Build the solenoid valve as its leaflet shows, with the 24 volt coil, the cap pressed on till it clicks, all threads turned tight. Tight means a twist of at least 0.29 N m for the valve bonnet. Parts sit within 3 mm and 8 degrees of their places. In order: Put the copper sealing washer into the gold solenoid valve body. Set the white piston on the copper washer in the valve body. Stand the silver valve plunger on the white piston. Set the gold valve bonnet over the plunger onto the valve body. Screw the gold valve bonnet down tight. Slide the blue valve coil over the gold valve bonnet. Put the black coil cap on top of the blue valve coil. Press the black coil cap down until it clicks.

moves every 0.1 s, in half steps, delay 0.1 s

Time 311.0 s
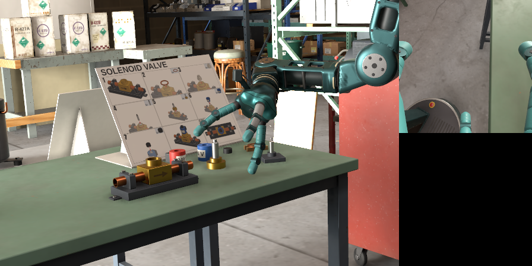C511 R511576600448567448466540585148t500416653i573542653m427542653e593538613

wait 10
B497500505
B490500519
B480499538
R500500493 B472499554
B466498564
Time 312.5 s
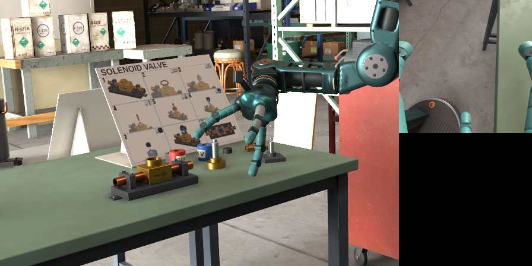C511 R512577592451567445462541583148t500416653i573542653m427542653e593538609

B464498567
R503498497 B466498564
B472499553
B480499538
R498500509 B490500519
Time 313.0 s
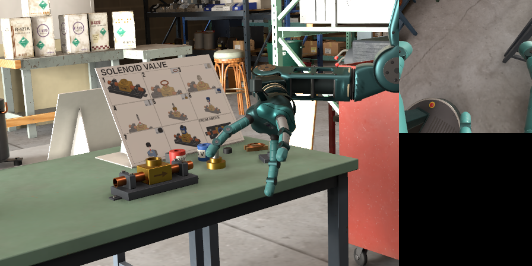C511 R520576552464568436445540573148t500416653i573542653m427542653e595538588

B502500510
B514500516
B526500532
B536501548
B546502561
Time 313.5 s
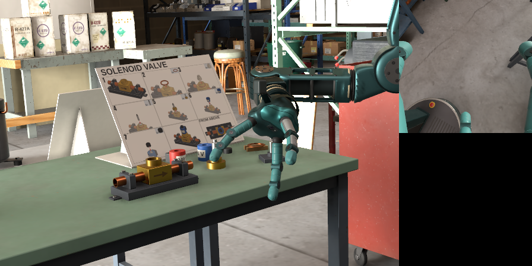C511 R520576546468567433439540569148t500416653i573542653m427542653e592538588

R496502501 B553503570
B557504576
B559504578
B558504576
B555504572
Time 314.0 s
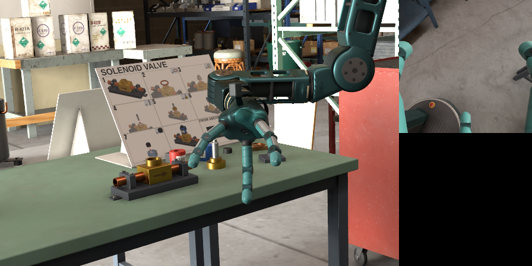C511 R510576542486567427425540552148t500416653i573542653m427542653e570538599

B549503565
B542502554
B532501541
B521501528
R504498499 B509501512
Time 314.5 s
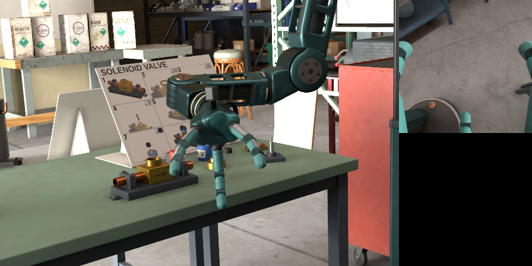C511 R502577536502567426415540535148t500416653i573542653m427542653e549538605

R504498501
hold
hold
hold
hold
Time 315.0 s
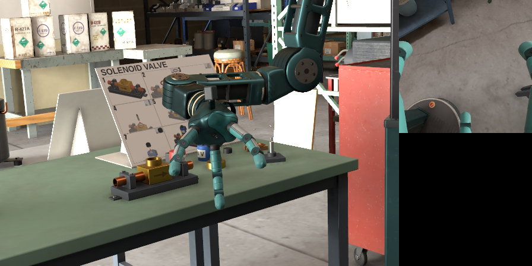C511 R502576535503567426414540533148t500416653i573542653m427542653e547538605

hold
hold
hold
R496500507501506502500t500503500i498499500m502499500 B500500500
R486500519501512502500t500508500i493496500m507496500
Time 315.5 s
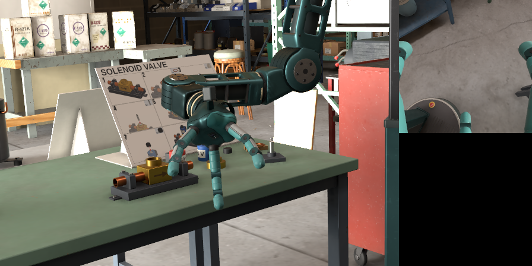C511 R501576536503567426414540533148t500416653i573542653m427542653e547538605

R474500532503520503500t500512500i490494500m510494500
R465500542505528505500t500510500i491495500m509495500
R459500551506536508500t500507500i491495500m509495500
R455500556506538508500t500505500i491495500m509495500
R455500556506540508500t500505500i491495500m509495500
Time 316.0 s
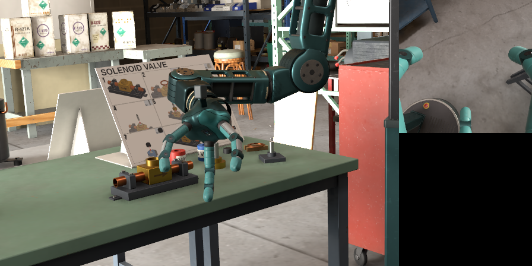C511 R495576543489569429420536547125t500429653i562536653m438536653e552539608

R453500555506540508500t500506500i491495500m509495500
R453502557508540508500t500507500i491495500m509495500
R451502557508540508500t500508500i490494500m510494500
R451502555506540508500t500508500i490494500m510494500
R453500555506540508500t500508500i490494496m510494496
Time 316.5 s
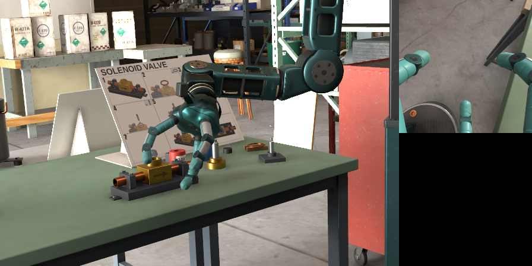C511 R481577559459571443442527577094t500440653i546527653m454527653e560540610

R453500555508540508500t500508500i490494491m510494491
R453500555508540508500t500508500i496498496m504498496
R457502558506540508500t500511495i497498495m503498495
R461502564504540507500t500512491
R473500573502540507500t500507500i491495495m509495495
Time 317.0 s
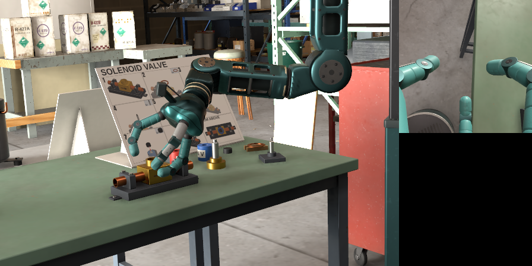C511 R468577574438571466470519593066t500454652i534520646m466520646e565540611

R485500581501538504500t500499500i500500499m500500499
R497500591499538504500t500501497
R508500598495538503500
R516500604493538502500i502501501m498501501
R521500610494536500500
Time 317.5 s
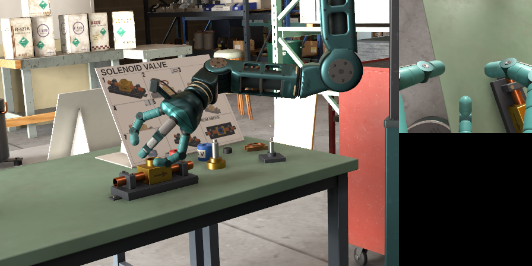C511 R465577597428568488502520598058t500462645i532518643m468518643e572540609

R525500611494536500500
R524500613492536500500
R524500613491538502500
R522500612494538500500
R523500610494536500500
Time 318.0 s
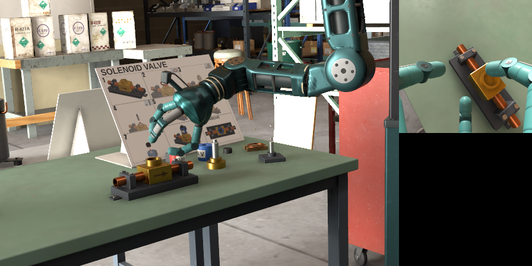C511 R471577626426567506533527590059t500462644i533519644m467519644e575539604

R522500612492536500500
R522500612492536500500
R522498612492538500500
R522498612494538500500
R522500612494536500500
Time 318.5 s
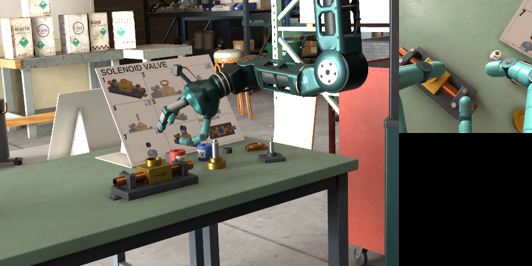C511 R477577655431568524559534573059t500462644i533519644m467519644e569540604

R522500614492536500500
R520498614492538500500
R520498612492538500500
R522500612492536500500
R522498612492536500500
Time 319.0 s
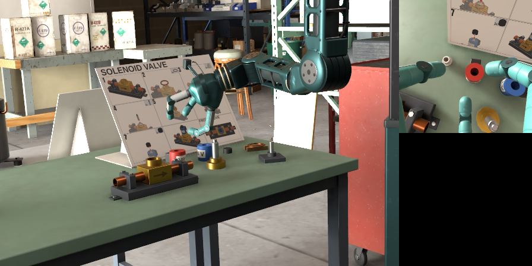C511 R482576681440570538577538551059t500462644i533519644m467519644e563540612

R522498612494536500500
R522498612494538500500
R522498612492538500500
R524500607492536500500
R526502599490534499500
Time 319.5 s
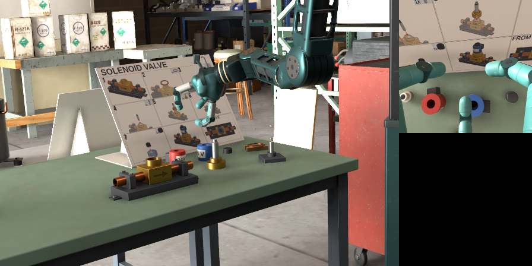C511 R488576711453573550588542521059t500462644i533519644m467519644e556538627

R531506581487534496500
R536508562485534496500
R544516537480532496500
R548520520476530495500
R555524503473528494500
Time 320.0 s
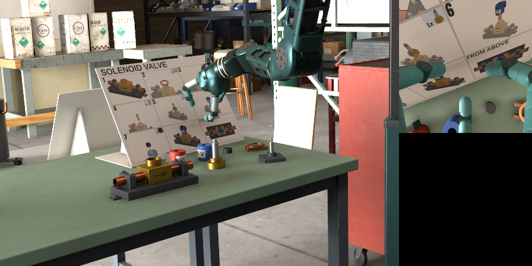C511 R498579733472581551590540486059t500462644i533519644m467519644e553535639

R558528492471526494500
R560530486471526494500
R560530486471526492500
R560530486469526491500
R560530488469526493500
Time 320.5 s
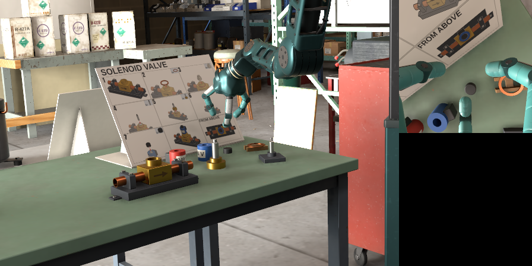C511 R513586731487593534585528456059t500462644i533519644m467519644e555534640

R560530488469528493500
R560530486471526494500
R556528487473524494500
R549524489474520495500
R535518493481516495500
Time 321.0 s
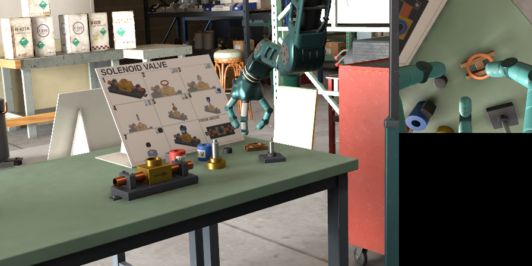C511 R528594727497599510573509433059t500462644i533519644m467519644e556533645

R524512496488510497500
R511506497494506498500
hold
hold
hold
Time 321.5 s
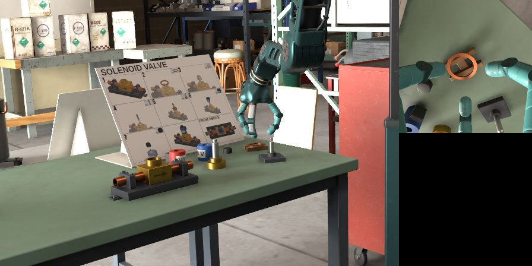C511 R534597725499600499567500426059t500462644i533519644m467519644e557531648

R497512503
R495524505
R492532506
R493534504
R498534501502498499500
